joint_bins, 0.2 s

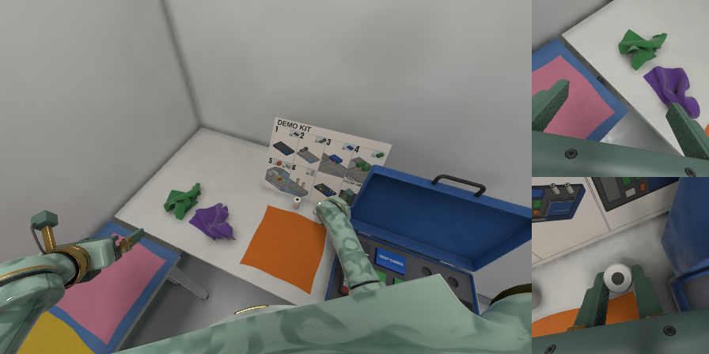R joints 1 -1 4 85 0 -75 66, 409 -323 47, 34 -33 -88, -68 -73 1, 27. L joints -19 37 -2 141 40 -88 56, 353 299 278, 67 0 -74, -1 -100 -1, 110. Torso joints 518. Base. Head -12 52. Camera 96 -15 749, 61 -12 -78, -20 -98 0

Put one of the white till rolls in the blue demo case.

120 121 130 156 133 107 126 54 128 128 129 128 129 128 128 255 127 128 128 128 128 128
